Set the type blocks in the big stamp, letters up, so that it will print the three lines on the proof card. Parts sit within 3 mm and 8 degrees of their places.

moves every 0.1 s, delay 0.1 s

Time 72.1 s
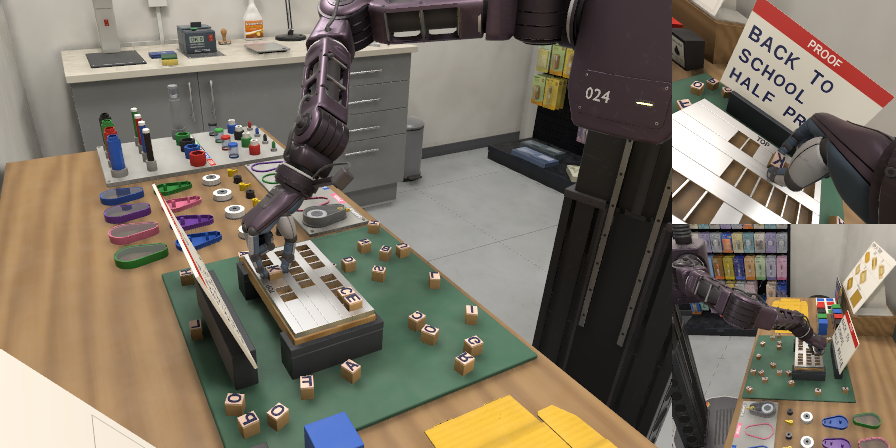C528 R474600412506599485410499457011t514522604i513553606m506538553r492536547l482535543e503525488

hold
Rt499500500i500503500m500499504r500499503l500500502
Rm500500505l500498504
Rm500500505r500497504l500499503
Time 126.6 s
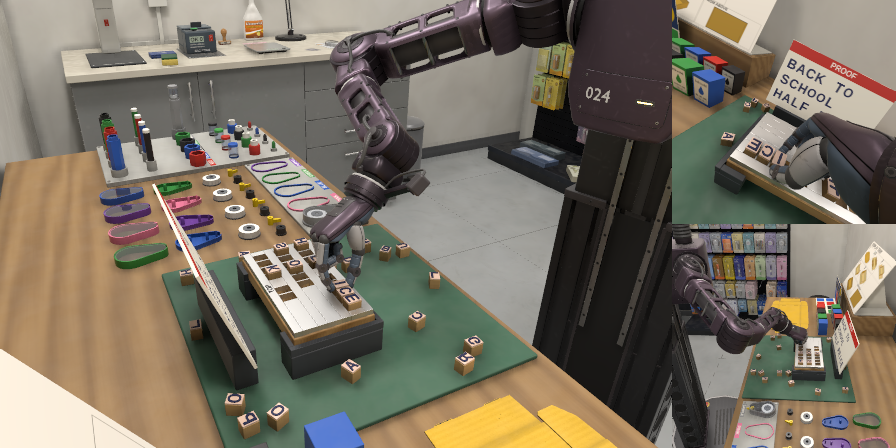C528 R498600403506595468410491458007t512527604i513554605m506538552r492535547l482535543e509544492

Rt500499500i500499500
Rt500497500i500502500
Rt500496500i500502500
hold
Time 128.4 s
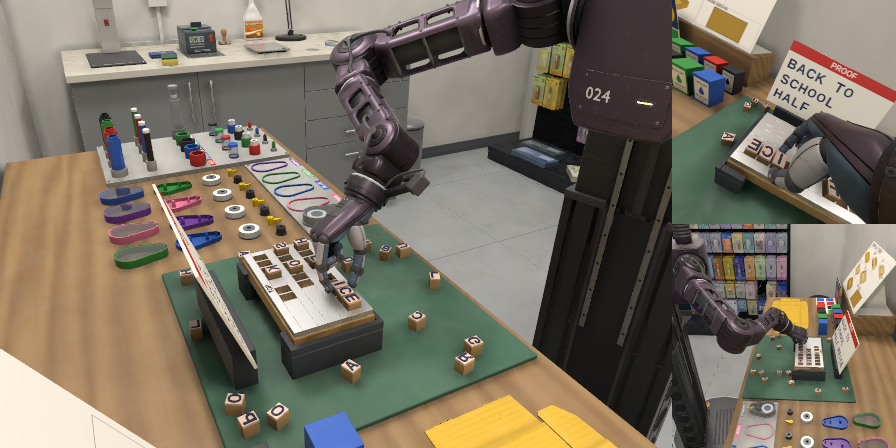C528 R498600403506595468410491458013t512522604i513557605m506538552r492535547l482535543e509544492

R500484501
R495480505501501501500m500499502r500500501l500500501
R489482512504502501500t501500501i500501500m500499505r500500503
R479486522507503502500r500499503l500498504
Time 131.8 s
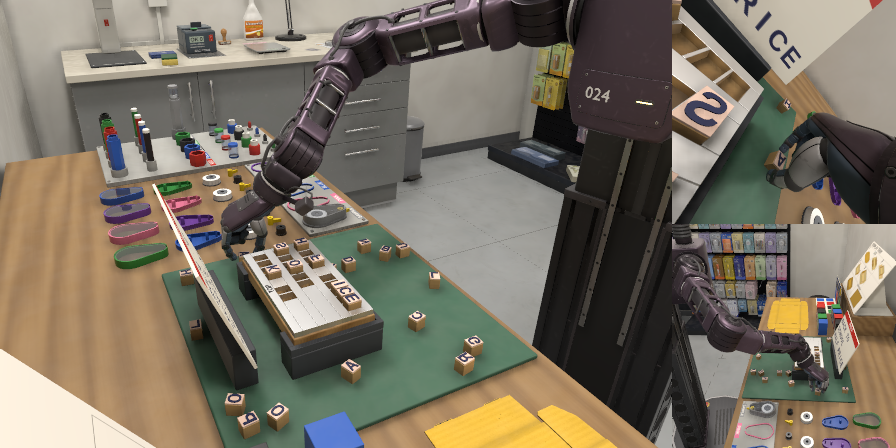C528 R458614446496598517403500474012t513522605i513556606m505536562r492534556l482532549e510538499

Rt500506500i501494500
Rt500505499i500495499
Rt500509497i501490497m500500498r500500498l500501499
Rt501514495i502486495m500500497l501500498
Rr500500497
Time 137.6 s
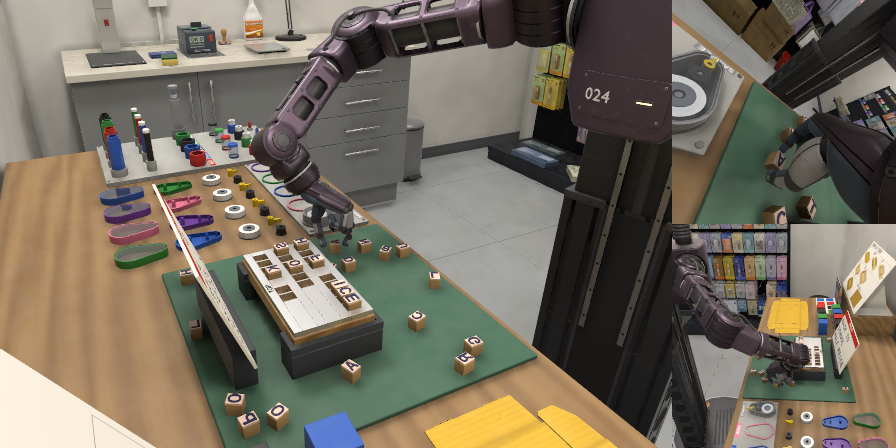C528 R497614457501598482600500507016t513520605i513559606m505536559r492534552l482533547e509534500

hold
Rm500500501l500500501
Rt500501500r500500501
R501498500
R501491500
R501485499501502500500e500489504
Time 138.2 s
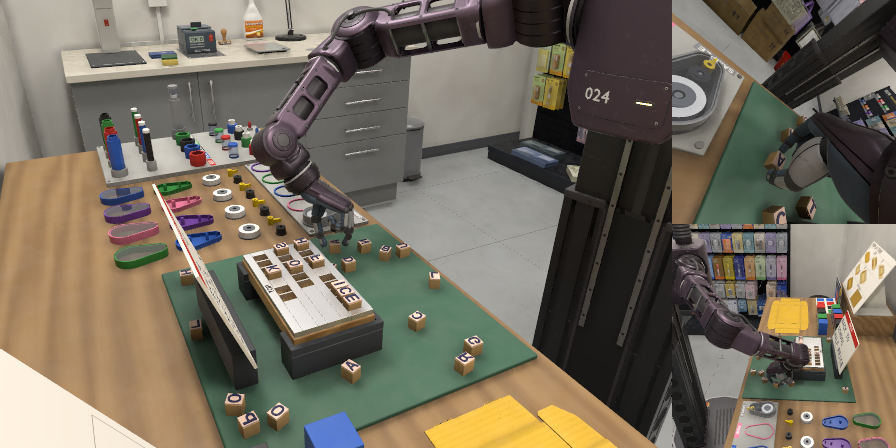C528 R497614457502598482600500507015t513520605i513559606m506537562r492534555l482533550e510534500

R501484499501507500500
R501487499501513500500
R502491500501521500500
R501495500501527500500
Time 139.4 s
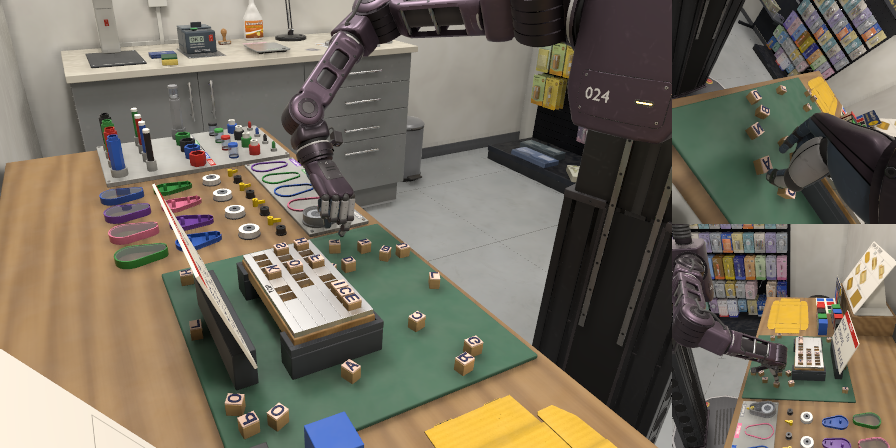C528 R497607457490599494553500415015t513520605i513559606m506537562r492534555l482533550e521525519

R501499499501533498500
R501499499501533498500
R501499499501533498500
R501499499500533498500
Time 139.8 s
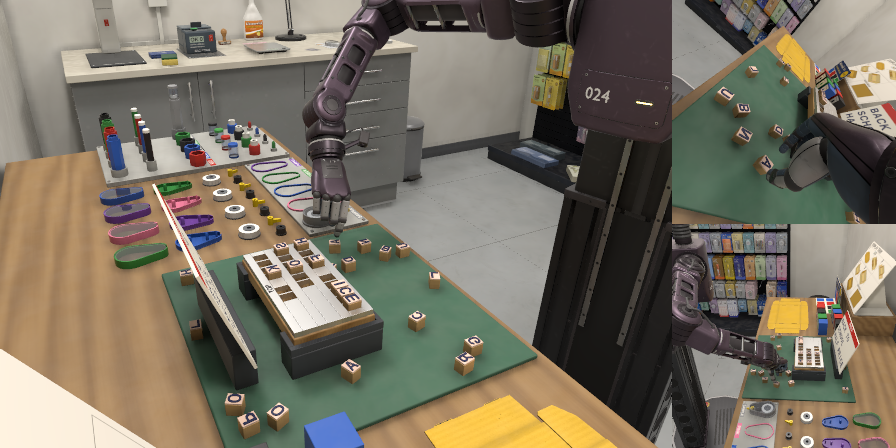C528 R497607457492600500510500401015t513520605i513559606m506537562r492534555l482533550e525522523

R501498498500530499500
R501498498500526499500
R501499498500524499500
R501499498499524499500
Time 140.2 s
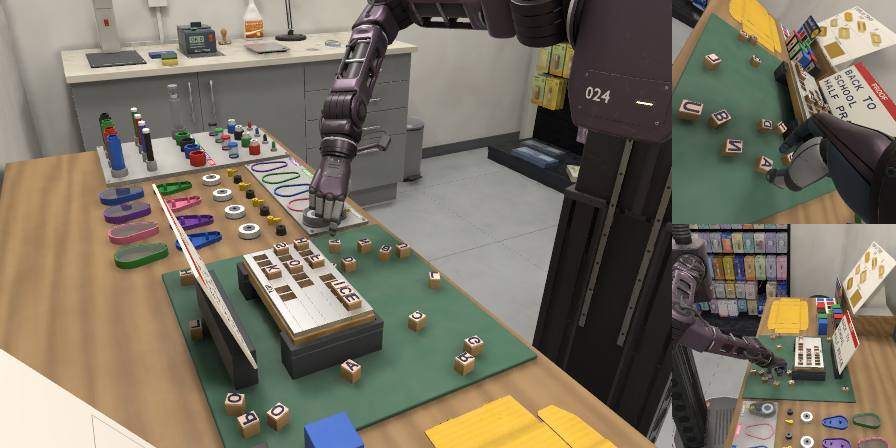C528 R497606457494600502473501404015t513520605i513559606m506537562r492534555l482533550e527521525

R501499498499525499500
R500499499499526499500
R499499499499530499500
R499498498499533499500
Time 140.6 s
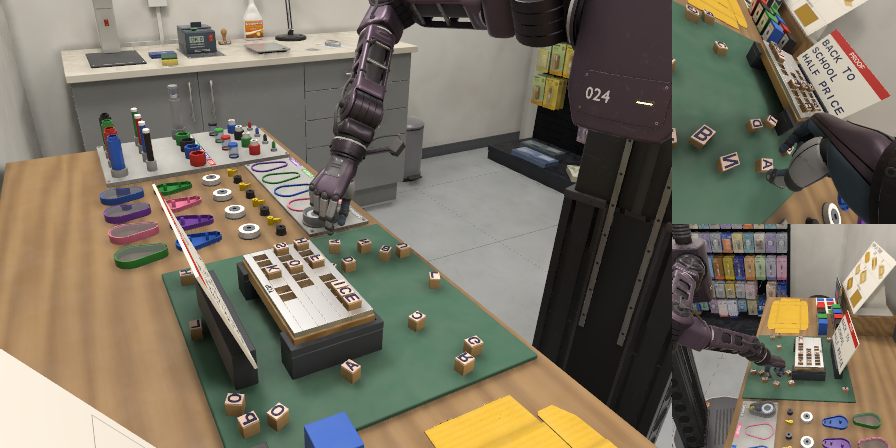C528 R497606457497600503441500419015t513520605i513559606m506537562r492534555l482533550e528521526

R499498498498534499500
R500499499498534499500
R500499499499534499500
R500499499499533499500
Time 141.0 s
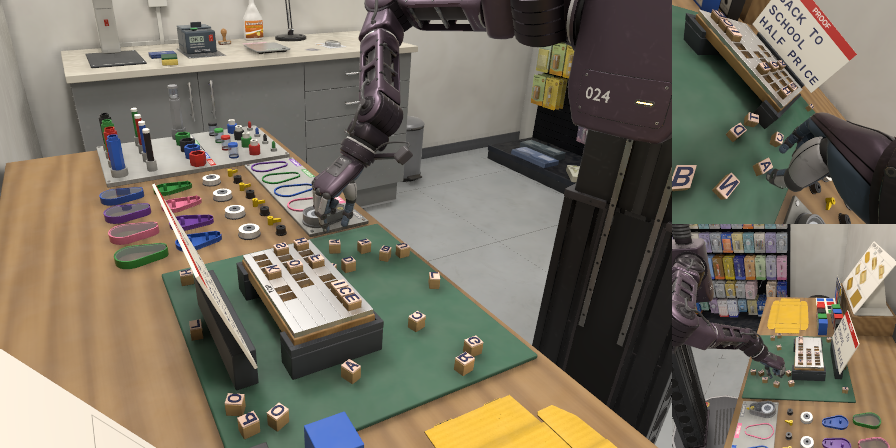C528 R497605457499600501411500455015t513520605i513559606m506537562r492534555l482533550e525523523

R500500499499530500500
R500501500499525500500
R501502500499518500500e490504489
R501503500500511500500
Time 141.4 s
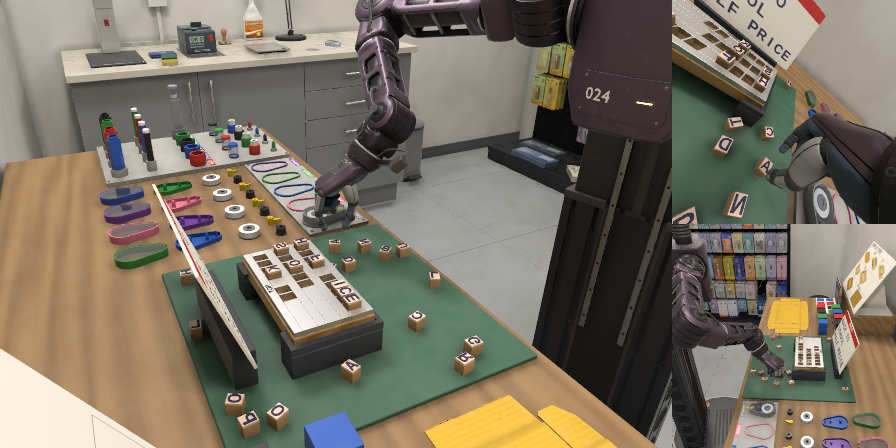C528 R497606457500600500401500488015t513520605i513559606m506537562r492534555l482533550e520526518

R500504499500505500500
R501505499
hold
hold
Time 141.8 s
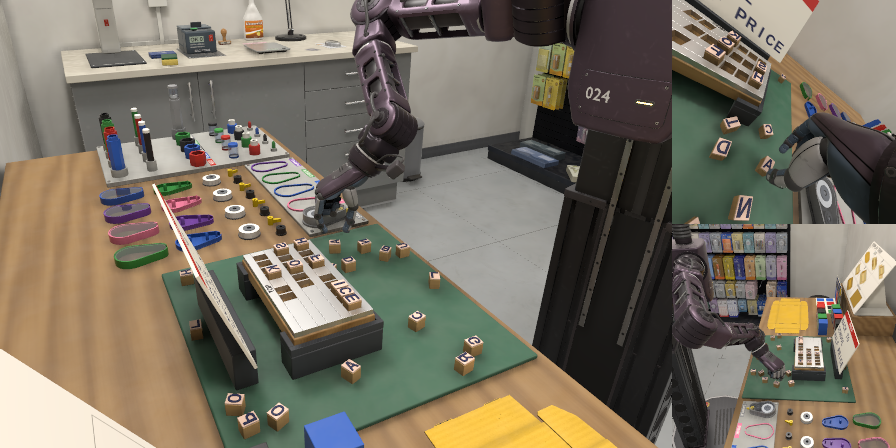C528 R497607457500600500400500493015t513520605i513559606m506537562r492534555l482533550e519527516

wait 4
R500505499500501500500
R499510499
R499513499
R500513500
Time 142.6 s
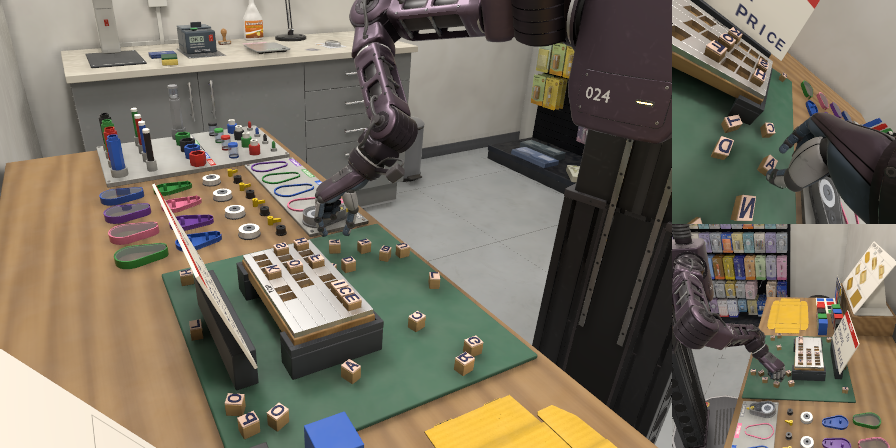C528 R497610457500600500400500493015t513520605i513559606m506537562r492534555l482533550e518528515

R501511500
R501507499
R501503499
hold
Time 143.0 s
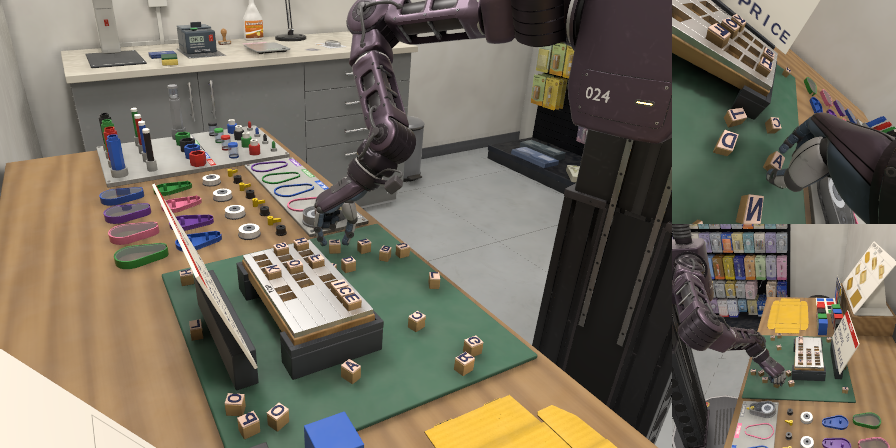C528 R497614457500600500400500493015t513520605i513559606m506537562r492534555l482533550e517530513

hold
hold
hold
R500500499
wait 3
Rt500506500i500494500
R500499499
Ri500494500
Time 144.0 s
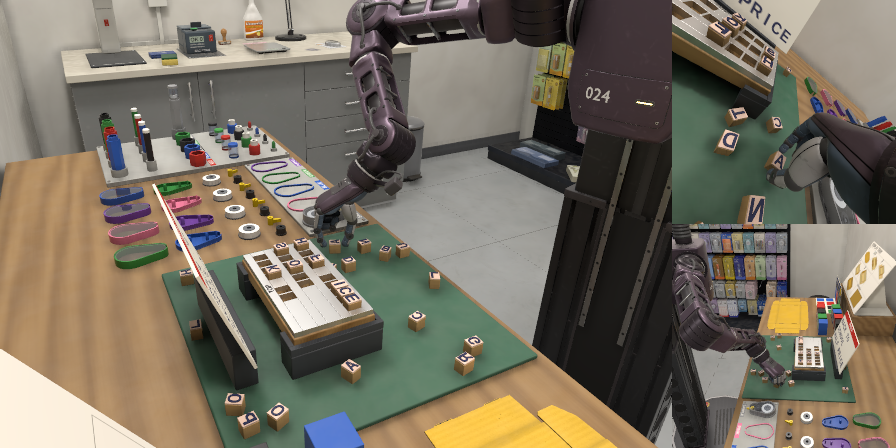C528 R497614457500600500400500493011t513523605i513556606m506537562r492534555l482533550e517530513

hold
Rt500506498i501493498r500500499
Rt501511496i502488496m500500498r500500498l501501498
Rt501515495i503485495m500500497
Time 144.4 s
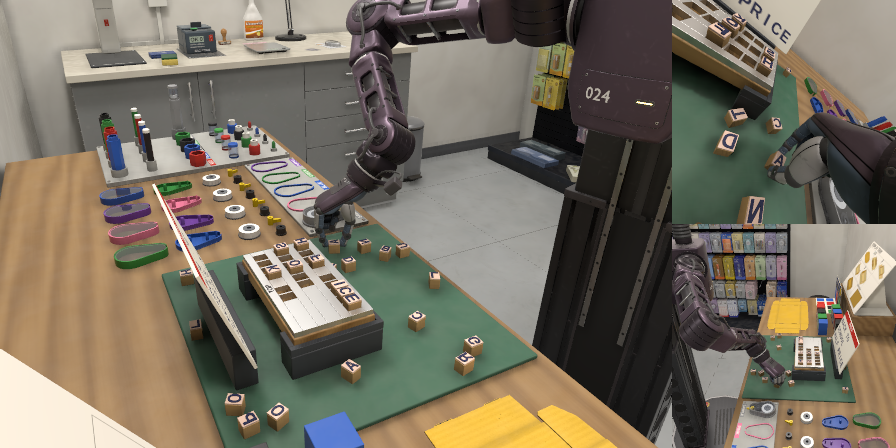C528 R496614457500600500400500493008t513525605i513553606m506537562r492534555l482533550e517530513

Rr500500497
Rm500500497l500500498
Rm500500497r500500498
Ri501486495r500500498l500500498
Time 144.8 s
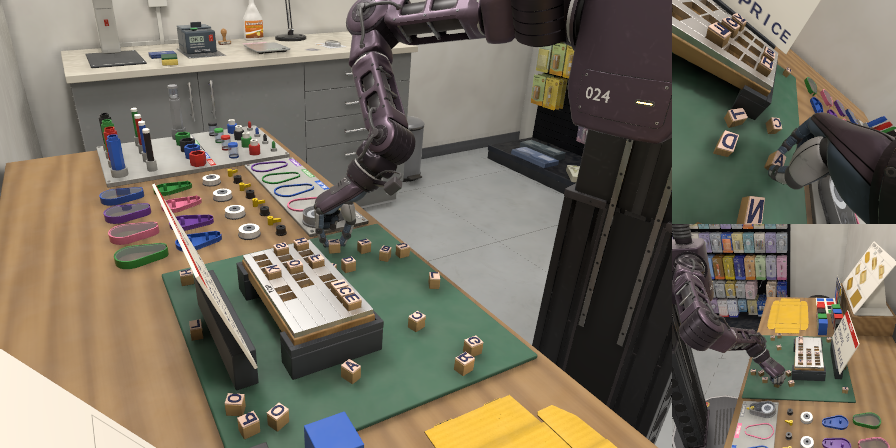C528 R496614457500600500400500493007t513525604i514553606m506537558r492534552l482534547e517530513

hold
R501496499m500500497r500500498l501501498
R501488499
R499480496500499499500r500500498l500501498
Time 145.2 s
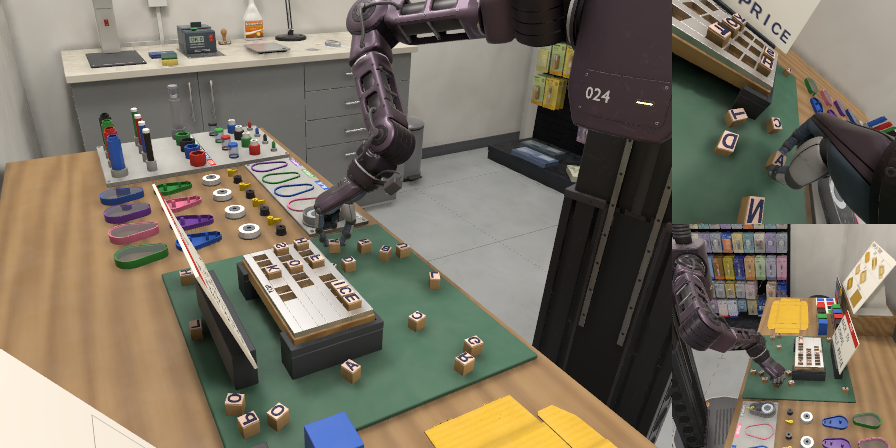C528 R496613457500600500400500493007t513525604i513553605m506537555r492534550l482534545e517529514

R497475490500497495500m500501498r500501498
R492472480500493490500
R487469470501490485500
R484467462501488483500
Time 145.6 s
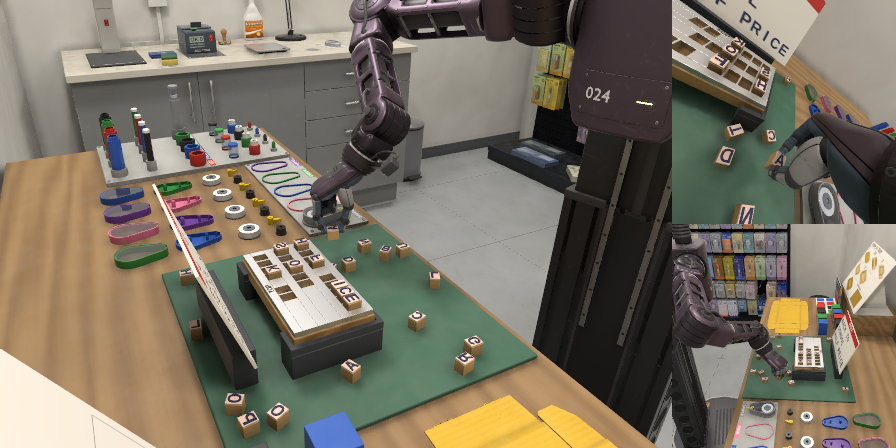C528 R494603452509600500401509487008t513525604i513553605m506538553r492534548l482535543e517525514

R484469458503486483500t502515496r500501499l500500499
R486474459506486487500
R489483463509486494500e477494459
R492492469511487503500
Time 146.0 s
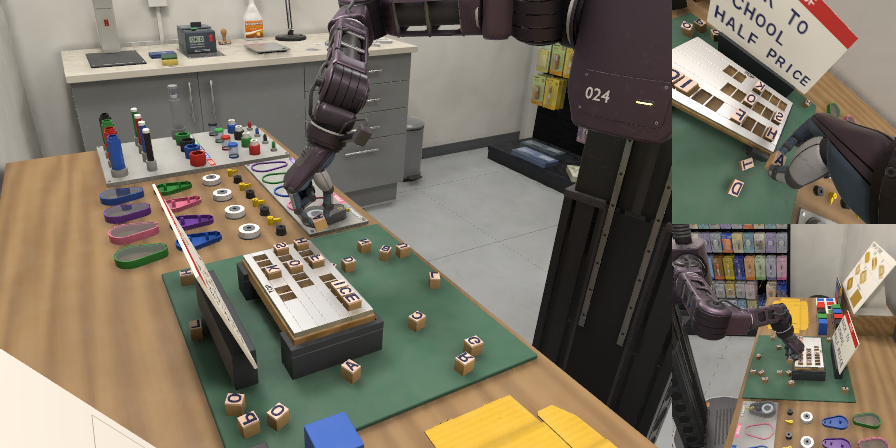C528 R488592436528596509409530471007t513525605i513553605m506538553r492535547l482535543e509523502

R495499474513488510500
R497503480512491512500e487497465
R498504486509493511500e491493472
R499503491506495508500e494492481
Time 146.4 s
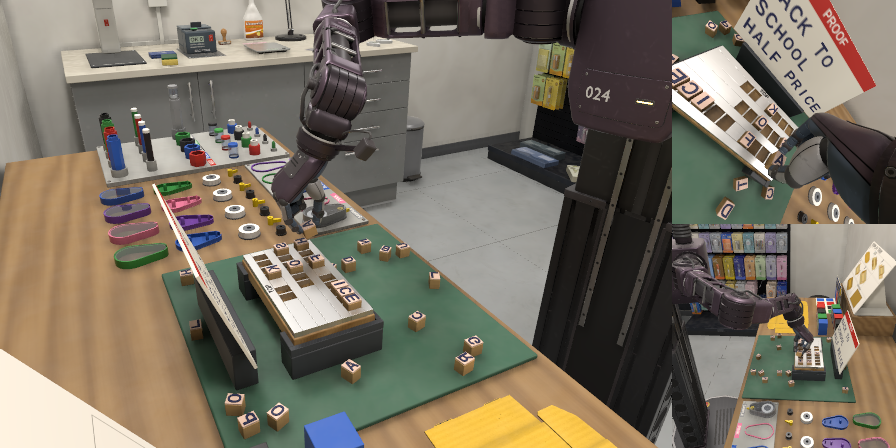C528 R485591427515595528411525462007t513525605i513553605m506538553r492535547l482535543e503521488

R501504496e497495489
R501503498502499502500e498497493
hold
R501500499500500500500
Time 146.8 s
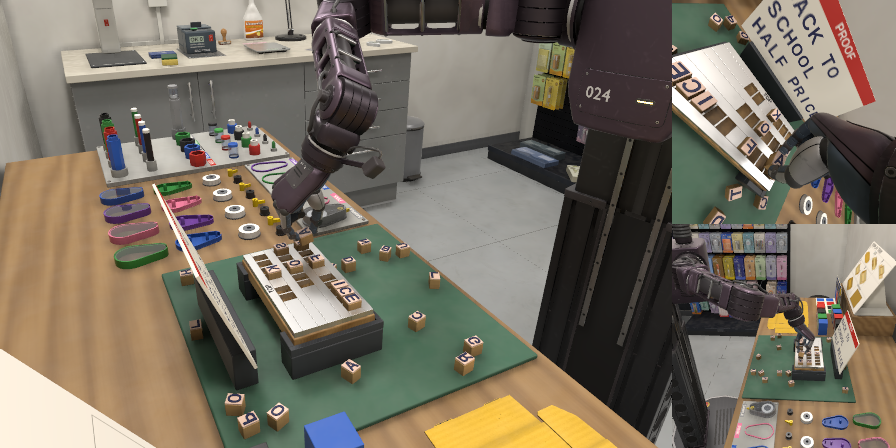C528 R485593426508594533411522460007t513525605i513553605m506538553r492535547l482535543e502520484

hold
hold
hold
hold
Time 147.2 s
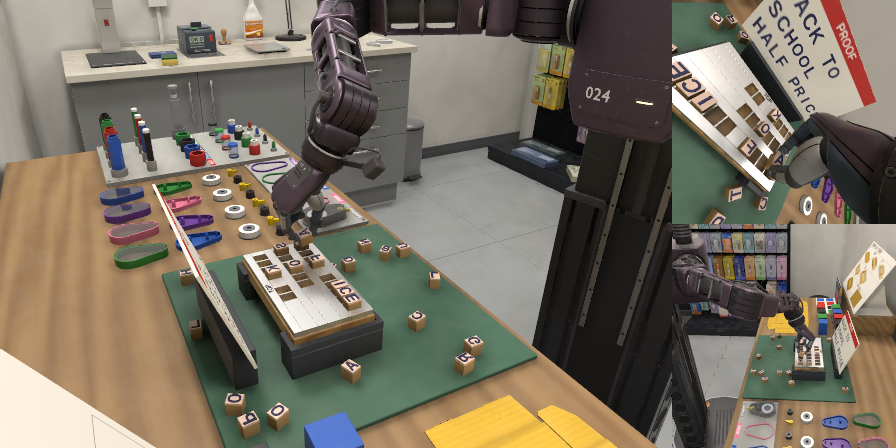C528 R485593426509594533411522460007t513525605i513553605m506538553r492535547l482535543e502520484

hold
R502500500
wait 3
R501504501
R502509501
R502510502
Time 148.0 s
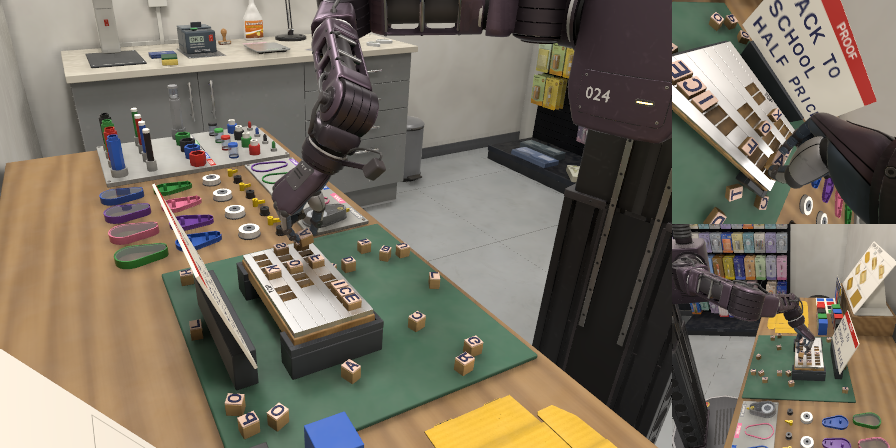C528 R485594426509594533411522460007t513525605i513553605m506538553r492535547l482535543e502521484

R502508502
R502505502
R501504500
R500502497
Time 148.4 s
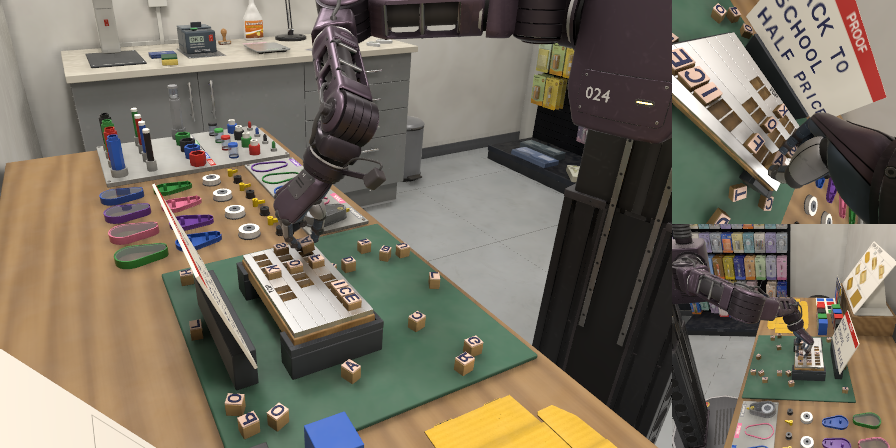C528 R485597427509594533411522460007t513525605i513553605m506538553r492535547l482535543e502522484

R500501495498500501500
R501501499489500503500
R502502504480500506500
R503503508477500506500
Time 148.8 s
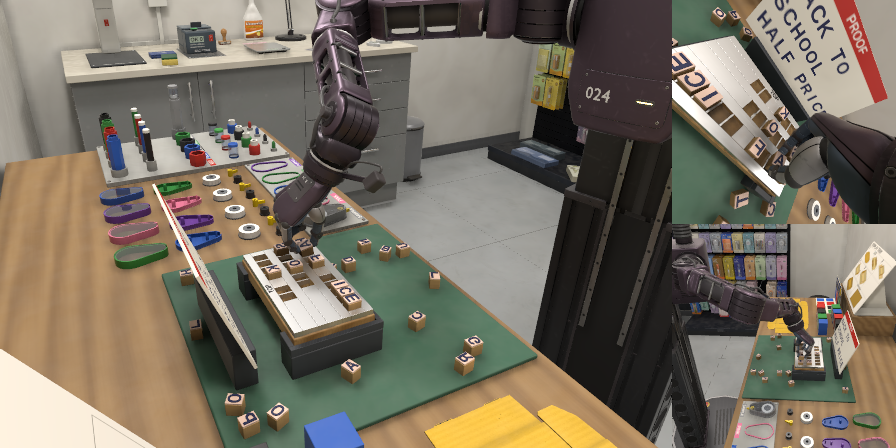C528 R485598426507596528411519459008t513525605i513552605m506538553r492535547l482535543e502523486

R503504508478500506500
R503503504486500504500
R502502501
R501501500499500500500
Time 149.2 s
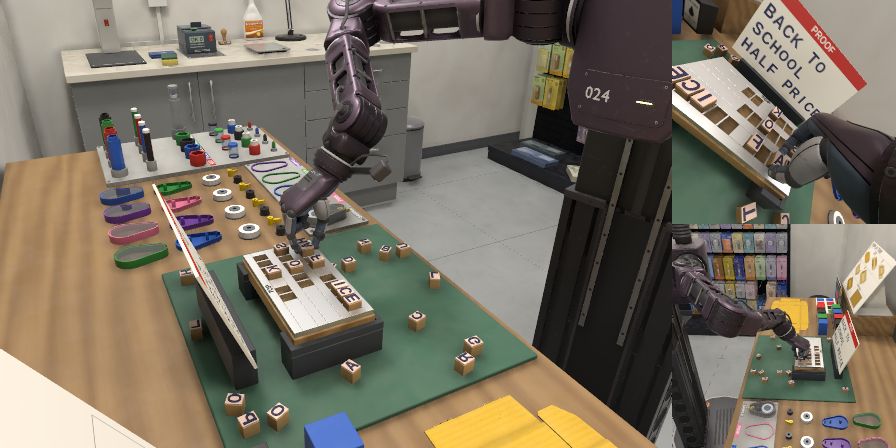C528 R486600428499600500410499456008t513525605i513553605m506538553r492535547l482535543e508526499

hold
hold
hold
hold
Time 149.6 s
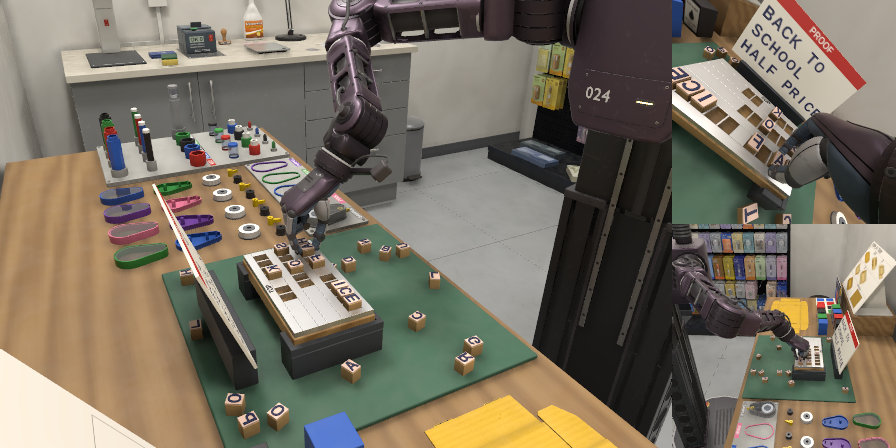C528 R486600428499600500410499456008t513525605i513552605m506538553r492535547l482535543e508526500

Rt500507498i501493498
Rt499500500i500499500
Rt500498500i500502500
Rt500496500i500504500
Rt500495500i500505500m500500502r500500501l500500501
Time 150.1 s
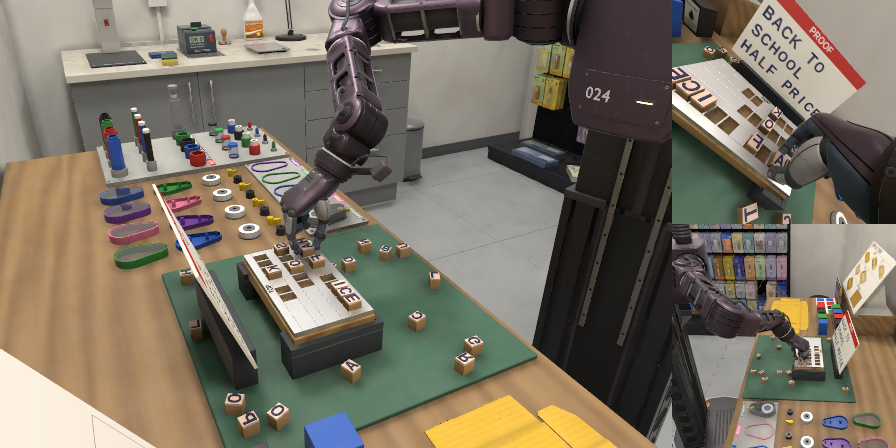C528 R486600428499600500410499457011t513523605i513555606m506538553r492535547l482535543e508526500

Ri500505500m500499505r500498503l500499504
Rt500498500i500502500m500498506r500499505l500499503
Rm500499506l501499505
Rt500501500m500500505r500500502
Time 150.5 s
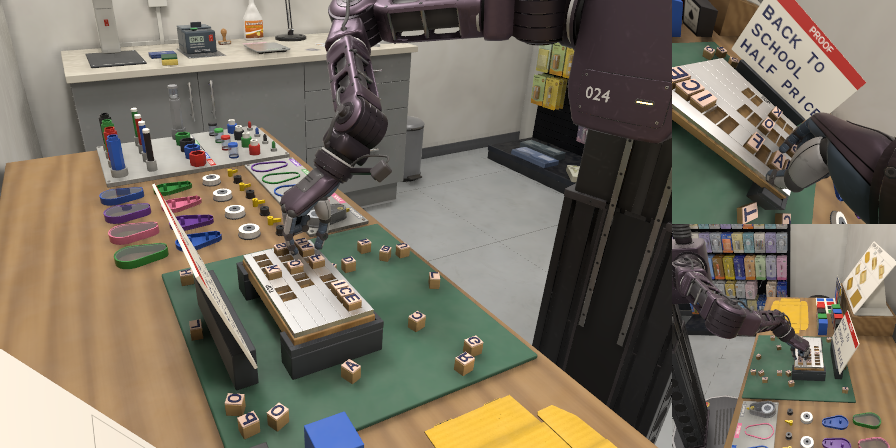C528 R486600428499600500410499457016t513519605i513559606m506536559r492534551l482534546e508526500

Rm500500502r500500502l501499503
Rm500500502l500499502
Rr500500502l500500501
Rl500500501
R501498499r500500502
R501492499
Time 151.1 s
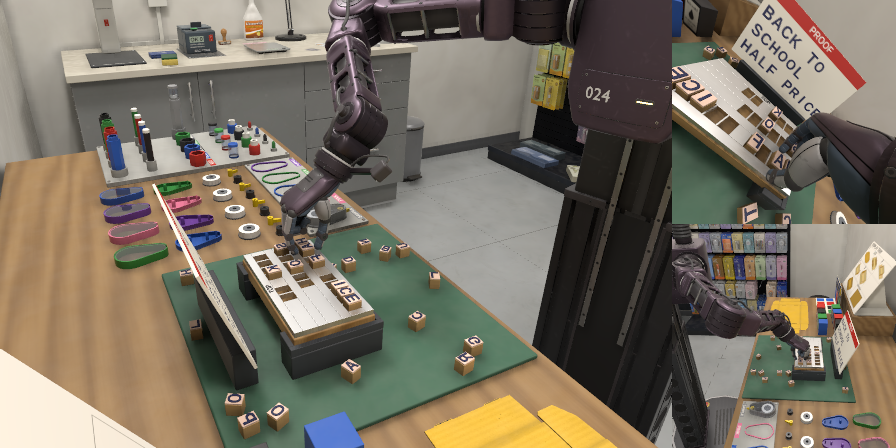C528 R486600428499600500410499457015t513520605i513559606m506536562r492534554l482533550e508526500

R501486500
R501481504500498500500
R501481509500496500500
R501489517500492500500
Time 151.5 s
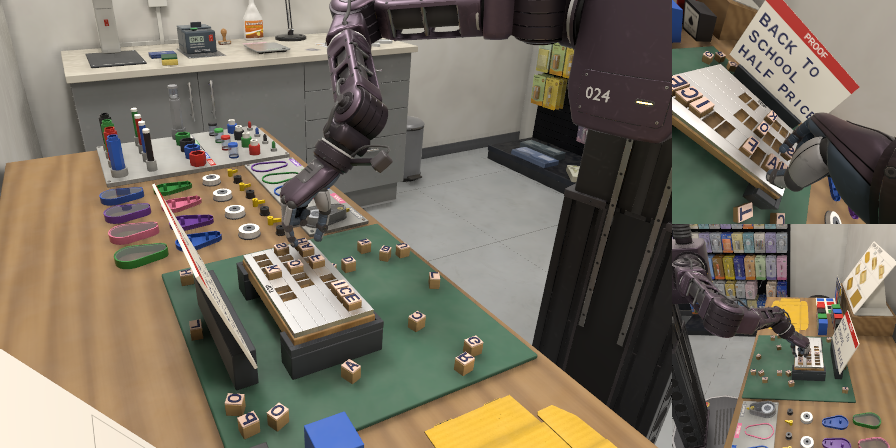C528 R486594429499600500411499455015t513520605i513559606m506536562r492534555l482533550e510524504

R500499524500489500500
R499512529500486500500
R499520530500484500500
R499526528500483500500
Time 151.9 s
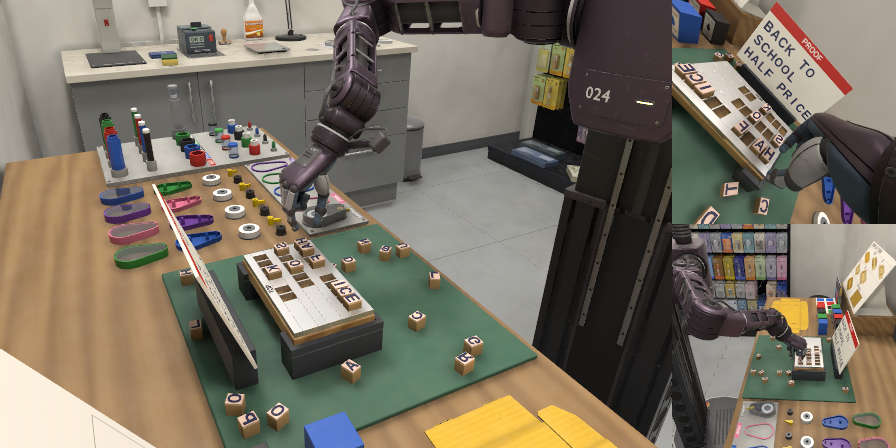C528 R485595439499600500419499441015t513520605i513559606m506536562r492534555l482533550e517523514

R500526525500485500500
R500522518500489500500
R500516511501493500500
R500510505
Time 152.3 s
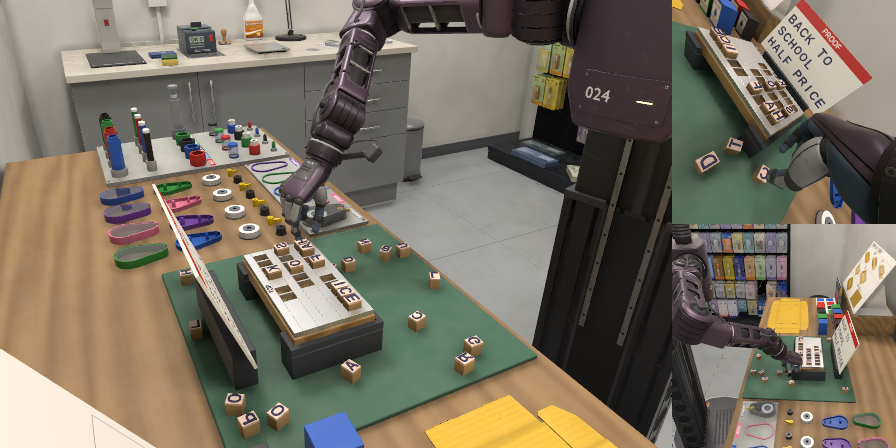C528 R485604447499600499431499428015t513520605i513559606m506536562r492534555l482533550e520524518

R501507501500499500500
hold
hold
hold
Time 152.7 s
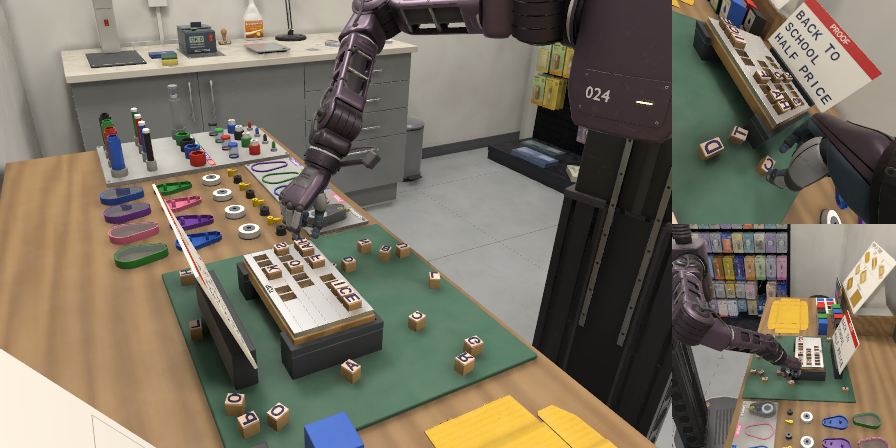C528 R485608449500600500433499426015t513520605i513559606m506536562r492534555l482533550e519524517

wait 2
R501504499
R500510499500499499500
R500513499
R500513499
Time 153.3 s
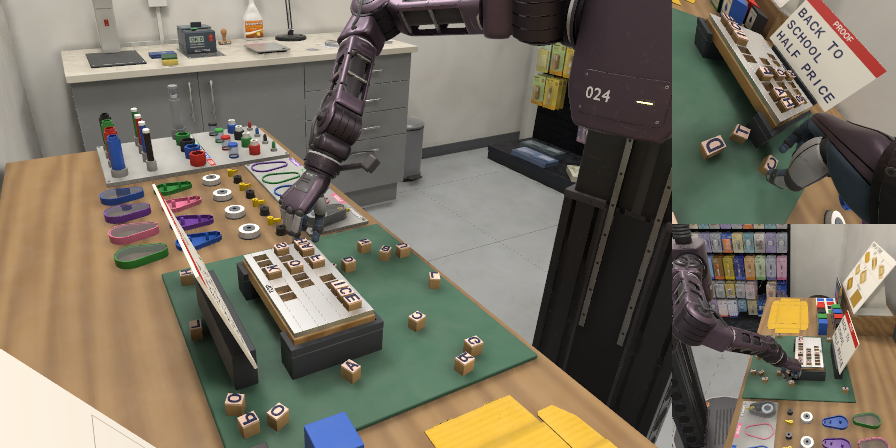C528 R485611449500600500434500425015t513520605i513559606m506536562r492534555l482533550e518525516

R501510499
R501507499
hold
R501501500
